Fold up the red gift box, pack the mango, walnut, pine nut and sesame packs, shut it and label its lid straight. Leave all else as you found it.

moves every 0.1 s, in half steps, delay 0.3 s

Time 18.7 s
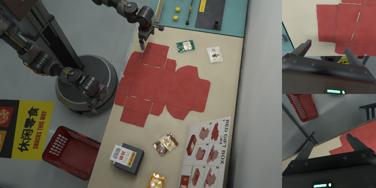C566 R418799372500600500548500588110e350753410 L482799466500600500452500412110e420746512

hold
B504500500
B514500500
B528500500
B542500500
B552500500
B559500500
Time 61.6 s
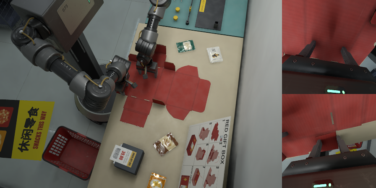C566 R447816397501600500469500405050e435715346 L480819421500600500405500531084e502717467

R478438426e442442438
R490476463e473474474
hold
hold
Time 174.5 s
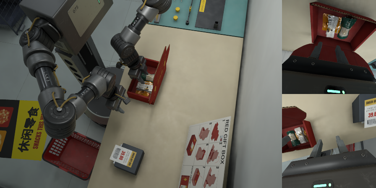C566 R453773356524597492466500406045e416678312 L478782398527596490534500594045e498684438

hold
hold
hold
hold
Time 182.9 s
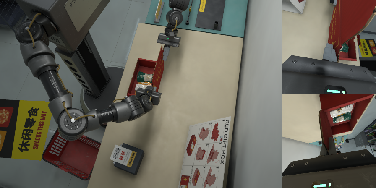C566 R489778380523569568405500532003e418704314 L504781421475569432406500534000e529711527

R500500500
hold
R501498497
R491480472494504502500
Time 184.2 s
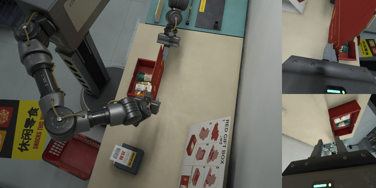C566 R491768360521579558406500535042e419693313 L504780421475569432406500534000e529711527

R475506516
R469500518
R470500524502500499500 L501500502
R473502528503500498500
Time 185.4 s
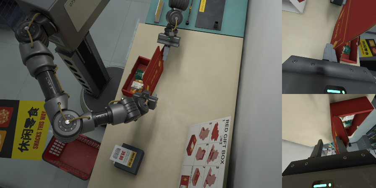C566 R486780375523574563406500535042e415703313 L504781421475569432406500534000e529710527

R518500517506500498500
hold
hold
R499500498500500500460
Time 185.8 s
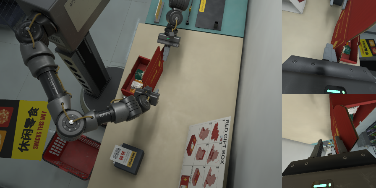C566 R489780381525569568406500535042e417706314 L504781421475569432406500534000e529710527

R497500499500500500460
R500500500500500500460
R500500500500500500464
hold
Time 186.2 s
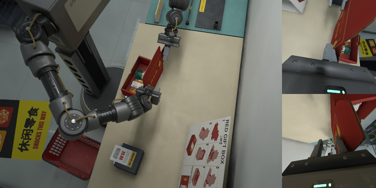C566 R490780381525569568406500534042e417706315 L504781421475569432406500534000e529710527

hold
hold
hold
hold
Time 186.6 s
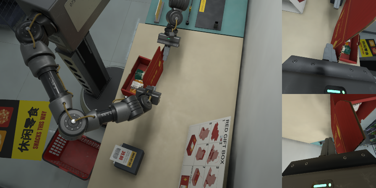C566 R490780381525569568406500534000e417706315 L504781421475569432406500534000e529710527

R501502502
hold
R500502500
hold
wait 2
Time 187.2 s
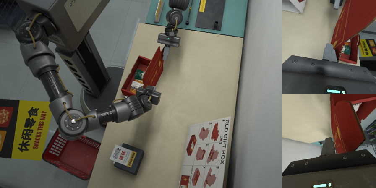C566 R490780382525569568406500534000e417707315 L504781421475569432406500534000e529710527

hold
hold
R500502500
R501502497
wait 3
L498498501500500500540
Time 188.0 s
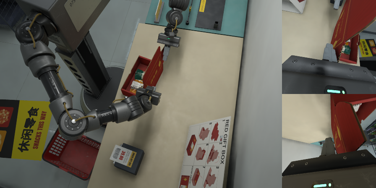C566 R490781381525569568406500534000e417707315 L504781421475569432406500534000e529710527

L498496501500500500540
L496496505500500500540
L497498509502500499540
L500496522505500497540
L503496537509500496524
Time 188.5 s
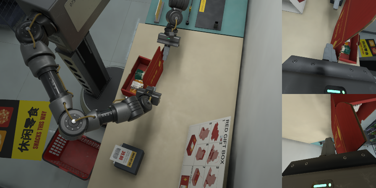C566 R490781381525569568406500534000e417707315 L504780422475569432406500534012e529710528

L496502563517500493500
L481514580523500492500
L453534567523500492500
L429554542520500494500
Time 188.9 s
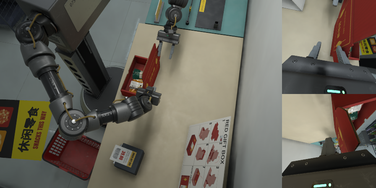C566 R490781381525569568406500534000e417707315 L504780429477573436406500534050e529707531

L417564519516500495500e498540461
L422564508514500496500e497544452
L440562499e493546457
R500500500500500500540 L462556494506500498500e491546468
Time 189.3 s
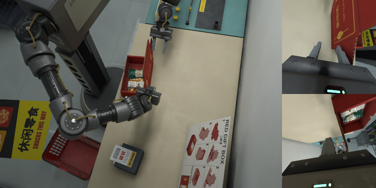C566 R490780381525569568406500534000e417707315 L492789438481582447406500534050e528710530

R499498503500500500540 L484544494e491534482
R498496501500500500540 L495528496e493522493
R494496499500500500540 L499518498e496512501
R491498494497500499540 L500512500e497508502
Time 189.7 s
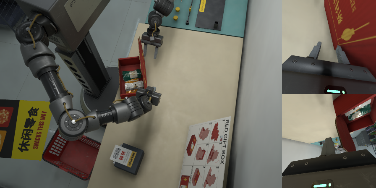C566 R490781381525569568406500534001e417707315 L484800438482585451406500534050e527719523

R486496483494500502540 L500510500e498506501
R484488472491500504468 L500510500e498506501
R486456457487500506500 Le498504501
R492422448483500507500
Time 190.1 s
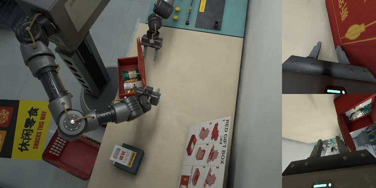C566 R488780380525570567406500534059e416706314 L484803438482585451406500534050e526721523

R500396467483500507500e502410489
R504386495484500505500e509410499
R505380516489498505500e516412502
R509384525489498505500e522420512
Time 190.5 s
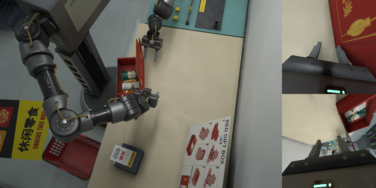C566 R487767371522577560406500535038e414694311 L484804437482585451406500534050e526721523

R519406547489500505500
R533430572487500506500
R543462594487500506500
R548484605489498505500
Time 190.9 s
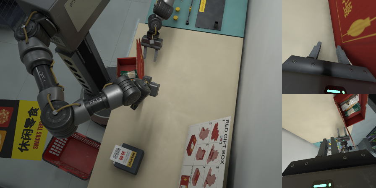C566 R489745376520582553406500535012e419678313 L484803438482585451406500534050e526722523

R549496611491500504500
R547496603489500502500e591480579
R528496568e557480558
R511498528e523490523
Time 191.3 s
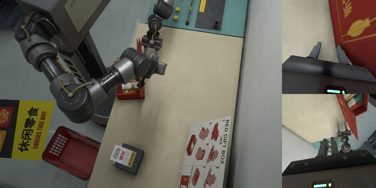C566 R498740396517587547406499535012e437673326 L484803438482585451406500534050e526721523

R499500503500500500500
hold
hold
hold
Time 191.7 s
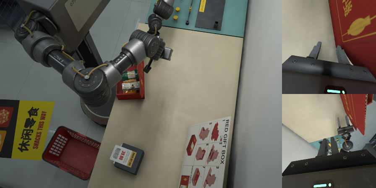C566 R501740405516589544406500535012e444670333 L484803438482585451406500534050e526721523

hold
R501500502 L503500501
hold
hold
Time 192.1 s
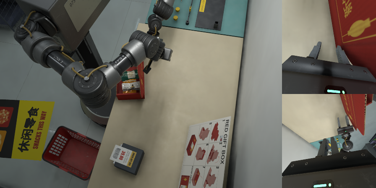C566 R501740405516589544406500534012e444670333 L484803438482585451406500534050e525721523

hold
hold
R485508467513488498528 L511498502
R469518432526474495500 L527496504500500500492
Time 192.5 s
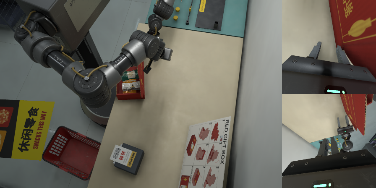C566 R501740405516589544406500534012e445670333 L484804437482585451406500534050e525721523

R459528405534466494500 L553484508
R455528403536464493500 L573472509500500500500
R453528411536464493500 L587460512497498499500
R445530424536468496500 L590456513494496502500e510450537
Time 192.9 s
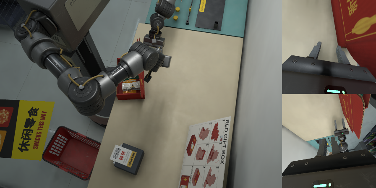C566 R497743394511581557402498521030e435677323 L489802439482585450406500534042e526719526

R432532444537478497500 L590452513492494503500
R419534460535490499500e427548462 L585450509492494503500
R420538481531498499500e426546467 L584448504494492502500
R432536499524500501500e442542478 L583446503494492502500
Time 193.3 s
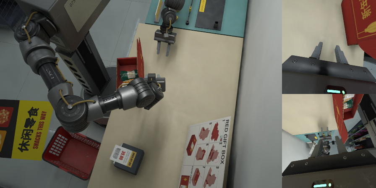C566 R486749379499565576400499500040e424685315 L507794441483583447405500532042e528709533

R462522508514500500500e469532489 L584448504492492503500
L583452510492492503500
L556470509494496502500
R501500502
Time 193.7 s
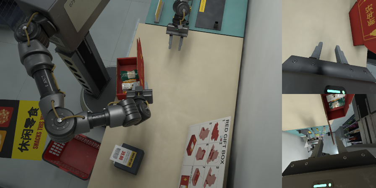C566 R473755376499551586400500499040e412693310 L523784441484581443404500527042e528702538

hold
hold
hold
hold
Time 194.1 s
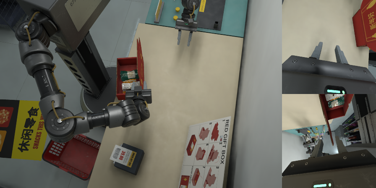C566 R473755377499551586400500499040e412694310 L530780443485579440403500525042e528700540

R503512522
R503524544
R500536562
R500540569
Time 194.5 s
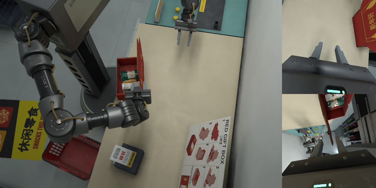C566 R473756378499551586400500499040e412695310 L530780443485579440403500525042e528700540

R498542570
R500538569500502500490
R501532559
R500526548
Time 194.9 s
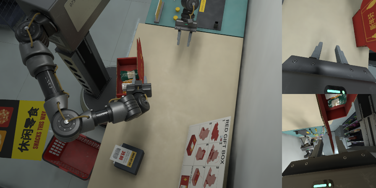C566 R473763391499551586400500498040e416702313 L530780442485579440403500525042e528700540

R500516529500500500500
hold
hold
R499500498500500500470
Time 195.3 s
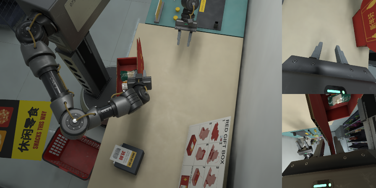C566 R474769401499551586400500499030e419708316 L530780443485579440403500525042e528700540

L500500500
hold
hold
R501500502
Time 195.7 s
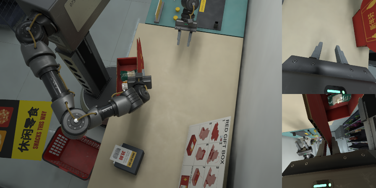C566 R474769401499550586400500499003e419708316 L530780443485579440403500525042e528700540

R510500501500502500500
R522500497500504500500
R537500495500510500500e513498506
R549500494500514500500
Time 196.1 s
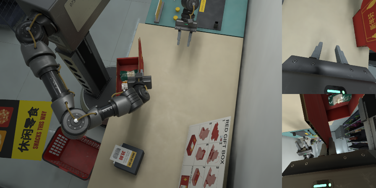C566 R474769401499551586400500499003e419708316 L530780442485579440403500525042e528700540

R559500492499516498500
R566500490499518498500
R567500489499520498500
R566500490500520500500
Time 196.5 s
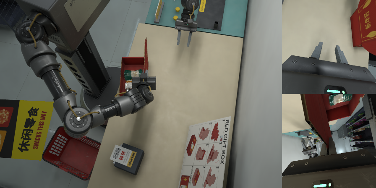C566 R483769400505551586400499507003e422708318 L530780443485579440403500525042e528700540

R559500492500518500500
R555500493499516498500
R542500494499512498500
R528500496
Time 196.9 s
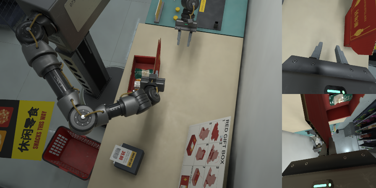C566 R496769398516550585402499519003e426710320 L530780443485579440403500525042e528700540

R515502497500504500500
hold
R500504500
hold
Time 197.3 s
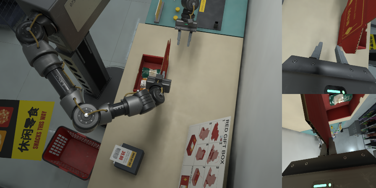C566 R502769397521550584403499525003e428711322 L530780443485579440403500525042e528700540

hold
L478500507
L458500516500498500500
L455500515
L466500510
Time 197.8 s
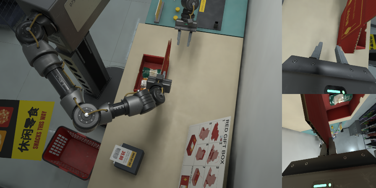C566 R502769397521550584403499525003e428711322 L529780443485579440403500525042e528700541

L470500505
L465500501
L459500496
L453500488
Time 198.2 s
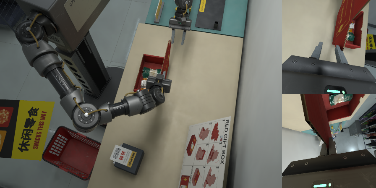C566 R502769397521550584403500525003e428711322 L521780445486579440403501524042e526701544

L455500475495502503500
L462502468491500504500
L478500474
R501504502 L491500487e503500493
